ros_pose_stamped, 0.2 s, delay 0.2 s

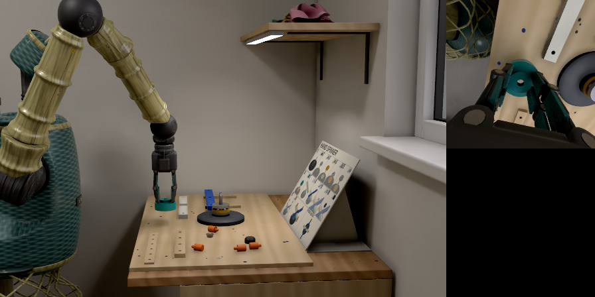R 485 -3 103, 0 0 -100, 100 9 0, 37. Camera 696 -1840 519, -1 99 -14, 100 1 -1
pose: {position: {x: 0.4854, y: -0.0028, z: 0.1030}, orientation: {x: 0.675, y: 0.737, z: 0.000, w: 0.001}}
gripper: {position: 0.0368}

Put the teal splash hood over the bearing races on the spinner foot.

pose: {position: {x: 0.5646, y: 0.0129, z: 0.1462}, orientation: {x: 0.675, y: 0.737, z: -0.001, w: 0.001}}
gripper: {position: 0.0336}
